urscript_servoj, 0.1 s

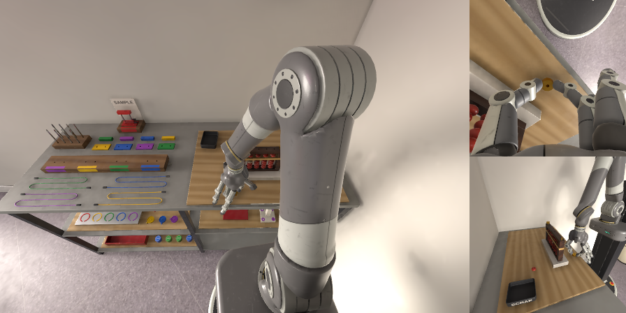R joints 4 19 17 133 -20 33 -112, 433 77 43, 0 0 -100, -59 81 0, 19, tips 0 -22 176, 30 105 172, 0 20 177, -30 98 176. Torso joints 758. Base. Camera 17 145 774, 65 -10 -76, -15 -99 0
servoj([0.0627, 0.3385, 0.2885, 2.3261, -0.3477, 0.5788, -1.9604])
rq_move(224)
set_thumb([0.000, -0.022, 0.176])
set_index([0.030, 0.105, 0.172])
set_middle([0.000, 0.020, 0.177])
set_ring([-0.030, 0.098, 0.176])
set_torso([0.758])
set_base([0.000, 0.000, 0.0000])

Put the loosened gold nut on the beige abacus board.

servoj([0.0568, 0.3525, 0.2825, 2.3288, -0.3527, 0.5582, -1.9459])
rq_move(249)
set_thumb([0.000, -0.013, 0.173])
set_index([0.030, 0.109, 0.169])
set_middle([0.000, 0.005, 0.172])
set_base([0.000, 0.000, -0.0004])
